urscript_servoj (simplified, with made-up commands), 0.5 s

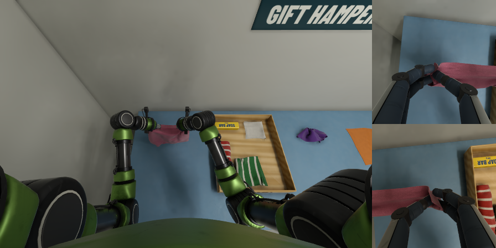R joints -24 0 112 28 -77 109, 500 -2 248, 37 -2 -93, 0 -100 2, 0, tips 0 -5 143, 12 6 145, -12 5 144. L joints 6 -5 116 43 -93 86, 500 181 246, 36 -1 -93, 0 -100 1, 0, tips 0 6 143, 12 -7 145, -12 -7 145. Torso joints 801. Base. Head 0 60. Camera 99 1 989, 49 0 -87, 0 -100 0
right: servoj([-0.4236, -0.0032, 1.9472, 0.4891, -1.3508, 1.8959])
right: rq_move(255)
right: set_thumb([0.000, -0.005, 0.143])
right: set_index([0.012, 0.006, 0.145])
right: set_middle([-0.012, 0.005, 0.144])
left: servoj([0.0985, -0.0844, 2.0249, 0.7454, -1.6280, 1.5060])
left: rq_move(255)
left: set_thumb([0.000, 0.006, 0.143])
left: set_index([0.012, -0.007, 0.145])
left: set_middle([-0.012, -0.007, 0.145])
set_torso([0.801])
set_base([0.000, 0.000, 0.0000])
set_head([-0.0008, 1.0516])

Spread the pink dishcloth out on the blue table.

right: servoj([-0.4405, -0.0630, 1.8995, 0.5019, -1.2650, 1.8725])
right: set_thumb([0.000, 0.002, 0.140])
right: set_index([0.012, 0.000, 0.142])
right: set_middle([-0.012, -0.001, 0.142])
left: servoj([0.1025, -0.1544, 1.9803, 0.7435, -1.5599, 1.4374])
left: set_thumb([0.000, 0.001, 0.141])
left: set_index([0.012, -0.004, 0.144])
left: set_middle([-0.012, -0.004, 0.143])
set_head([-0.0020, 1.0513])
